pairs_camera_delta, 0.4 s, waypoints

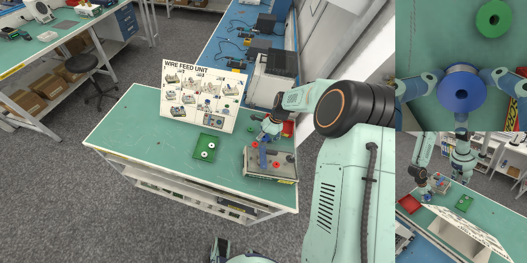R 337 32 816, -1 58 82, 82 -46 33, 43, tips 0 -29 146, 26 16 146, -25 15 146. Base. Camera 1525, 0 -58 -82

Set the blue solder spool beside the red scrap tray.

position x=+0 y=+1 z=+1 rotation rx=+0.0 ry=-0.1 rz=+0.0 grip=+20 thumb thumb_x=+0 thumb_y=-14 thumb_z=+0 index index_x=+12 index_y=+7 index_z=+0 middle middle_x=-13 middle_y=+7 middle_z=+0
